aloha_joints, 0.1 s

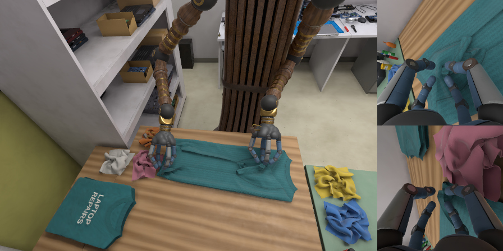R joints 101 46 -126 110 7 -37 -96, 635 -350 839, 76 9 -65, -53 65 -54, 40, tips 0 -30 179, 30 0 179, 0 30 179, -30 0 179. L joints 3 -34 -19 125 -31 -46 118, 481 141 852, 76 9 -65, 13 -99 1, 40, tips 0 30 179, 30 0 179, 0 -30 179, -30 0 179. Torso joints 474. Base. Camera 1037 39 1699, -60 -30 -74, -32 94 -11
[0.053, -0.593, -0.334, 2.180, -0.535, -0.805, 2.059, 0.20, 0.000, 0.030, 0.179, 0.030, 0.000, 0.179, 0.000, -0.030, 0.179, -0.030, 0.000, 0.179, 1.755, 0.805, -2.201, 1.917, 0.120, -0.639, -1.671, 0.21, 0.000, -0.030, 0.179, 0.030, 0.000, 0.179, 0.000, 0.030, 0.179, -0.030, 0.000, 0.179, 0.474, 0.000, 0.000, 0.000]

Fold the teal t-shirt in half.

[0.042, -0.617, -0.339, 2.240, -0.501, -0.888, 2.028, 0.20, 0.000, 0.030, 0.179, 0.030, 0.000, 0.179, 0.000, -0.030, 0.179, -0.030, 0.000, 0.179, 1.711, 0.898, -2.223, 1.981, 0.140, -0.705, -1.581, 0.21, 0.000, -0.031, 0.179, 0.030, 0.000, 0.179, 0.000, 0.030, 0.179, -0.031, 0.000, 0.179, 0.473, 0.000, 0.000, 0.000]
